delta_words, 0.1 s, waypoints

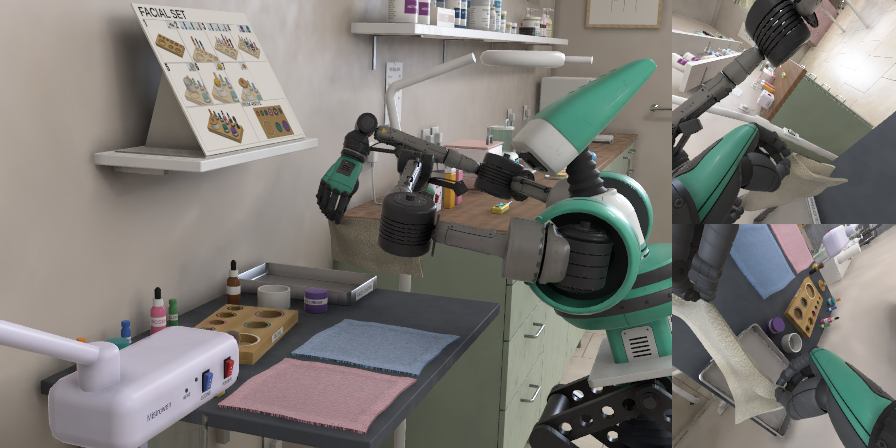R 13 385 2157, -18 92 34, -37 26 -89, 0, tips 17 44 122, 20 59 125, 3 54 125, -12 50 122, -27 52 109. L 184 386 2066, -19 92 34, -37 25 -89, 0, tips 17 -52 119, 22 -68 125, 4 -65 124, -13 -63 122, -27 -65 109. Base. Camera 1343, 0 18 98, 100 -2 0

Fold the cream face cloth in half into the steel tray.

R left 22 up 1 away 20 tipaway 2 tipleft 1t502522489i500482493m501490495r500500500l500501500 L left 22 down 1 away 19 tipaway 3 tipleft 2t502484491i499517495m500505498r500499500l500500500 B500500500
